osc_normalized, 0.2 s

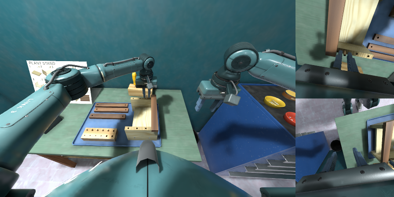R 368 -236 246, 0 1 -100, 2 100 1, 50. L 545 6 153, 0 -1 -100, 3 100 -1, 16. Base. Head 0 45. Camera 111 0 560, 71 0 -71, 0 -100 0

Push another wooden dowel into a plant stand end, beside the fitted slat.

[0.000, 0.000, 0.000, 0.000, 0.000, 0.000, 0.09, 0.000, 0.000, 0.043, 0.000, 0.000, 0.000, 0.71, 0.000, 0.000, 0.000, 0.000, 0.000]
